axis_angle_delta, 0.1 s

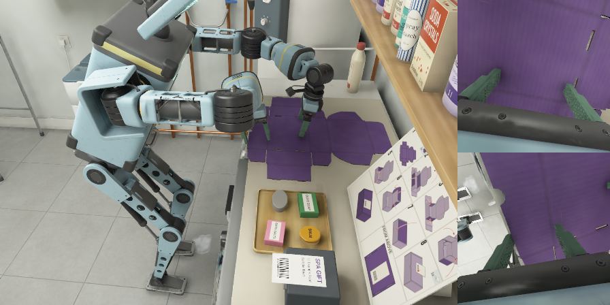R 433 -41 880, 27 0 -96, 96 -1 27, 71. L 594 62 879, -20 1 -98, 2 100 1, 110. Base. Camera 473 -1098 1631, -11 79 -61, 99 11 -3

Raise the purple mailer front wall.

right position: -0.1 0.1 1.1; rotation: -0.06 -1.00 -0.07 0.6; gripper: 5.8
left position: 0.0 0.0 -0.5; rotation: 0.96 0.06 0.27 0.9; gripper: 11.0
base: 0.0 0.0 0.0
